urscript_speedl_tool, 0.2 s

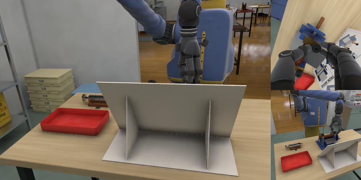R 190 319 855, 0 100 -1, 24 -1 -97, 29, tips 0 -27 177, 15 24 179, -15 25 178. Camera 492, -3 38 93, 100 7 0

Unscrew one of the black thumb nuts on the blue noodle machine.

speedl(in_tool([0.000, 0.000, 0.000, 0.00, 0.00, 0.00]), a=5)
rq_move(241)
set_thumb([0.000, 0.024, -0.004])
set_index([0.000, -0.006, -0.003])
set_middle([0.000, -0.014, -0.002])
